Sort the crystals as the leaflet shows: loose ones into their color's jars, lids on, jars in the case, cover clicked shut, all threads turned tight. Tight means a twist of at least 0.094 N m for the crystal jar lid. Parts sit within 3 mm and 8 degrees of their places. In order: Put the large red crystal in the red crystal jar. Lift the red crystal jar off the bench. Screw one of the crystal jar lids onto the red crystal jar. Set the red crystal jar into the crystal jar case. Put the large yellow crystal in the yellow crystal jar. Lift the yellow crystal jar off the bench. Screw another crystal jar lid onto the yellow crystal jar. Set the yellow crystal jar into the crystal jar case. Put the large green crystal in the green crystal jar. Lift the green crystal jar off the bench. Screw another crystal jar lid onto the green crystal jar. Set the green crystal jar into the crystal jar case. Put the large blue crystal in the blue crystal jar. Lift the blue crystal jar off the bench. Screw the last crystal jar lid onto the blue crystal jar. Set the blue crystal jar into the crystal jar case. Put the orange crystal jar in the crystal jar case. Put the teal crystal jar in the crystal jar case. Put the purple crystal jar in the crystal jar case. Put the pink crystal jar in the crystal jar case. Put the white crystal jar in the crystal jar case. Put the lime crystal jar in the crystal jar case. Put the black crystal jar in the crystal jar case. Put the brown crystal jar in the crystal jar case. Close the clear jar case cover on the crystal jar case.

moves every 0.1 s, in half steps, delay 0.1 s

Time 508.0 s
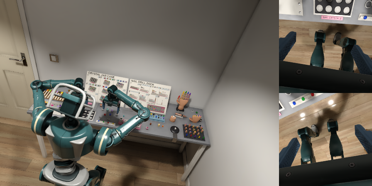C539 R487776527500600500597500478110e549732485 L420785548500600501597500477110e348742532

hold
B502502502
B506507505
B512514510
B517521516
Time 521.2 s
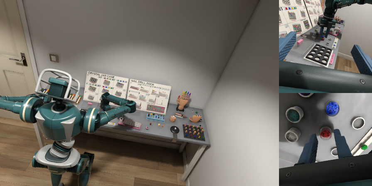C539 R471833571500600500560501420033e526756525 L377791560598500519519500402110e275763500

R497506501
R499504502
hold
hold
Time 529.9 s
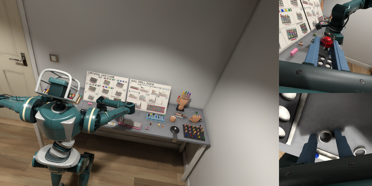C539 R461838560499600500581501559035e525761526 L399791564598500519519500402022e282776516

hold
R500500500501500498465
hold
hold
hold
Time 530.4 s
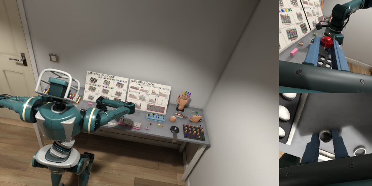C539 R461838560500600500581500559025e525761527 L399791564598500519519500402022e282776516

hold
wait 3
R500482500
R497460501499498502500
R487444502499494502500e501470503
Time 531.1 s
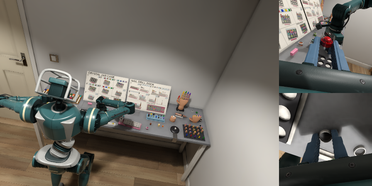C539 R461836560500600500581500559024e525761526 L399791564598500519519500402022e282776516

R473436502500490504500
R450430502500488504500
R430428504500488504500
R420426505501488503500
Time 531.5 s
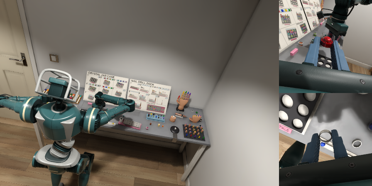C539 R455823560497600500576502564024e523755529 L399791564598500519519500402022e282776516

R418428503502488504500
R415428504501488506500e446462542
R415428504501488506500e437462541
R415428504500488504500e435462537
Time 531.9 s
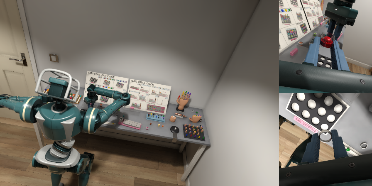C539 R437806561494600501570504571024e512747539 L399791564598500519519500402022e282776516

R414430503501488506500
R412432505501490506500
R411436504501488506500
R406446503501488506500
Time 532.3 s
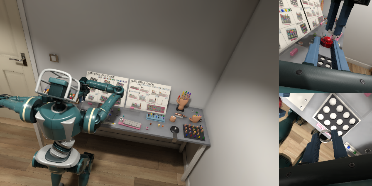C539 R418791562491600500563505577024e496739546 L399791564598500519519500402022e282776516

R408460504502488504500
R425484503502490504500
R447502502502492504500e458494507
R475506503
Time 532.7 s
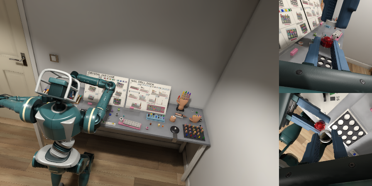C539 R399782563488599500556506582024e479736551 L399791564598500519519500402022e282776516

hold
R500500500
hold
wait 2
R506510499
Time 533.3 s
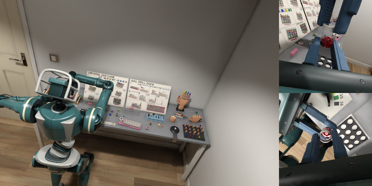C539 R396783563487599501555506583024e477735551 L399791564598500519519500402022e282776516

R508518498
R503516499
R493508500500500496500
R493504500498500487500
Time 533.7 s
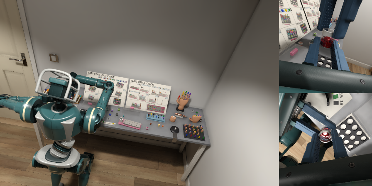C539 R397786563487599501555506583024e478736551 L399791564598500519519500402022e282776516

R498504499499500483500
R503504499499500486500
R503504499499500490500
hold
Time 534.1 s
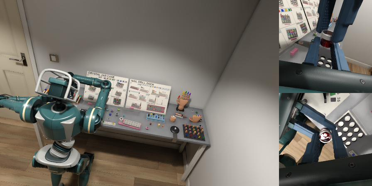C539 R396786563497600501555501583024e472734552 L399791564598500519519500402022e282776516

hold
hold
R501502498498516499500
R502502501498536499500
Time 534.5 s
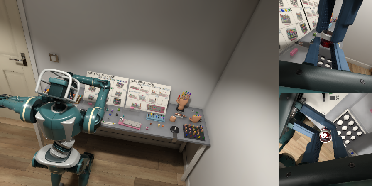C539 R396786563499600500555500583024e471734552 L399791564598500519519500402022e282776516

R502502501500568500500
R500502500500596500500
R500502500500608500500e498476492
R500500500500610500500
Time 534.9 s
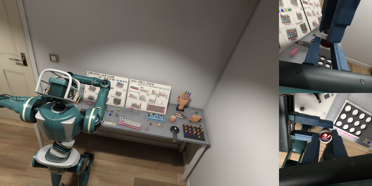C539 R396786563499600500587501549024e471732551 L399791564598500519519500402022e282776516

R500500500500610500500
R502502501500610500500
R502502501500612500500e497474489
R502500501500610500500
